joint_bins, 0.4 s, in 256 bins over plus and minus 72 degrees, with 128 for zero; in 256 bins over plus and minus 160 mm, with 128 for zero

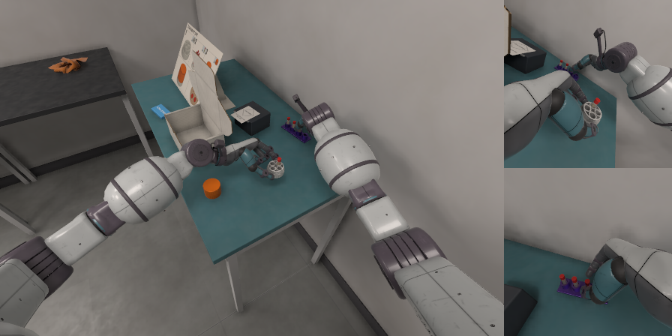R joints 53 12 -33 69 2 -59 87, 943 -92 50, 39 41 -82, 72 -69 0, 12, tips 21 35 153, 23 80 154, 8 54 93. L joints 39 37 -42 97 87 -39 25, 660 10 90, -22 -84 -50, -97 25 1, 32, tips 21 -22 153, 22 -92 154, 9 -56 78. Torso joints 549. Base. Head 7 48. Camera 132 10 676, 66 9 -75, 13 -99 0

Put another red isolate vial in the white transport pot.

128 128 128 128 128 128 128 13 128 131 128 129 123 128 128 128 128 128 128 128 128 128 128 128 35 128 128 128 128 128 128 128 128 128 128 128 128 128 128 128
